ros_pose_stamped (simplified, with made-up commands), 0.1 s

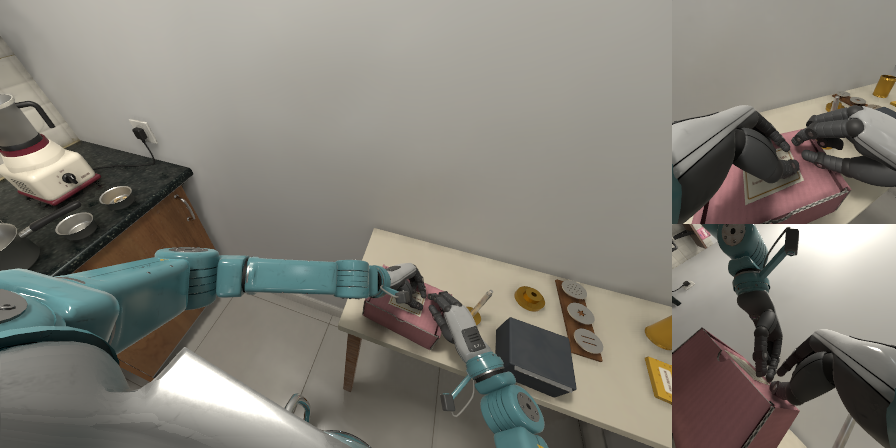R 461 -43 899, 62 53 -59, 45 38 81, 3, tips 15 35 124, 16 62 126, 6 44 74. L 463 -15 895, -1 -64 -77, -100 2 0, 7, tips 15 -32 124, 15 -64 125, 6 -43 74. Base. Camera 108 35 1468, 62 30 -73, 43 -90 0
right_pose: {position: {x: 0.4608, y: -0.0425, z: 0.8993}, orientation: {x: 0.375, y: 0.807, z: 0.414, w: 0.189}}
right_gripper: {position: 0.0031}
right_thumb: {thumb_x: 0.0155, thumb_y: 0.0350, thumb_z: 0.1236}
right_index: {index_x: 0.0156, index_y: 0.0622, index_z: 0.1258}
right_middle: {middle_x: 0.0059, middle_y: 0.0440, middle_z: 0.0740}
left_pose: {position: {x: 0.4630, y: -0.0146, z: 0.8947}, orientation: {x: 0.658, y: -0.672, z: 0.239, w: 0.243}}
left_gripper: {position: 0.0071}
left_thumb: {thumb_x: 0.0149, thumb_y: -0.0316, thumb_z: 0.1241}
left_index: {index_x: 0.0151, index_y: -0.0640, index_z: 0.1253}
left_middle: {middle_x: 0.0062, middle_y: -0.0434, middle_z: 0.0744}
base: {forward: 0.0000, left: 0.0000, turn_left: 0.000}

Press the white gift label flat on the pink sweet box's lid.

right_pose: {position: {x: 0.4610, y: -0.0425, z: 0.8959}, orientation: {x: 0.376, y: 0.808, z: 0.412, w: 0.189}}
right_gripper: {position: 0.0147}
right_thumb: {thumb_x: 0.0145, thumb_y: 0.0230, thumb_z: 0.1256}
right_index: {index_x: 0.0155, index_y: 0.0621, index_z: 0.1258}
right_middle: {middle_x: 0.0059, middle_y: 0.0440, middle_z: 0.0742}
left_pose: {position: {x: 0.4695, y: -0.0026, z: 0.8907}, orientation: {x: 0.658, y: -0.671, z: 0.239, w: 0.244}}
left_gripper: {position: 0.0000}
left_thumb: {thumb_x: 0.0159, thumb_y: -0.0406, thumb_z: 0.1211}
left_index: {index_x: 0.0171, index_y: -0.0540, index_z: 0.1223}
left_middle: {middle_x: 0.0062, middle_y: -0.0434, middle_z: 0.0716}
base: {forward: -0.0001, left: 0.0000, turn_left: 0.000}
